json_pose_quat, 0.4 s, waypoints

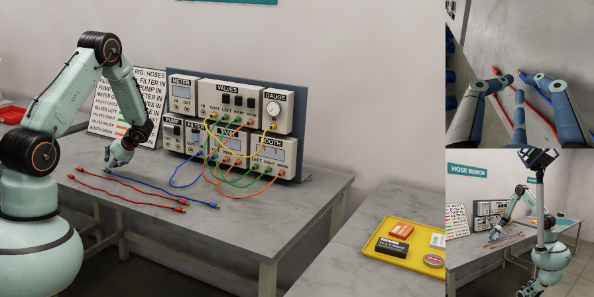R 441 190 44, 5 72 -69, -6 -69 -72, 25, tips 0 -21 146, 18 10 147, -17 10 146. Base. Camera -787 -1092 748, 79 50 -35, 53 -85 1
{"arm": {"position": [0.441, 0.190, 0.044], "rotation": [0.391, -0.920, 0.038, -0.010], "gripper": 0.025, "thumb": [0.000, -0.021, 0.146], "index": [0.018, 0.010, 0.147], "middle": [-0.017, 0.010, 0.146]}, "base": [0.000, 0.000, 0.000]}

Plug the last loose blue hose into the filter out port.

{"arm": {"position": [0.443, 0.205, 0.022], "rotation": [0.438, -0.898, 0.037, -0.013]}}
